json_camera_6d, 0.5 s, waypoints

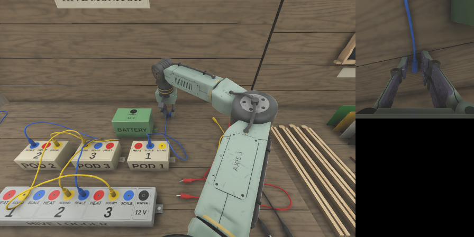R -44 -25 775, 4 65 76, -97 -16 18, 26. Base. Head 0 40. Camera 502, 0 -77 -64
{"arm": {"position": [-0.044, -0.025, 0.775], "rotation": [-0.240, 0.746, -0.621, -0.970, -0.159, 0.184], "gripper": 0.026}, "base": [0.000, 0.000, 0.000], "head": [0.000, 0.700]}

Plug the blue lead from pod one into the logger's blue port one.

{"arm": {"position": [-0.044, -0.023, 0.776], "rotation": [-0.240, 0.746, -0.621, -0.970, -0.158, 0.184], "gripper": 0.000}, "base": [0.000, 0.000, 0.000], "head": [-0.001, 0.700]}
